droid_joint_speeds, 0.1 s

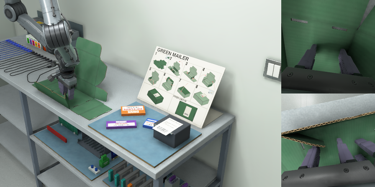R joints -9 36 -58 93 -21 -44 73, 150 -137 894, 1 19 -98, -16 97 19, 45. L joints 2 6 -64 67 -9 -62 -9, 199 -20 865, 0 0 -100, 99 15 0, 58. Torso joints 766. Base. Camera -453 -1580 1701, 53 71 -47, 80 -60 1

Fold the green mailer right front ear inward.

[0.02, 0.00, 0.04, 0.01, -0.07, 0.00, 0.03, 0.52, 0.00, 0.00, 0.00, 0.00, 0.00, 0.00, 0.00, 0.38, 0.000, 0.000, 0.000, 0.00]
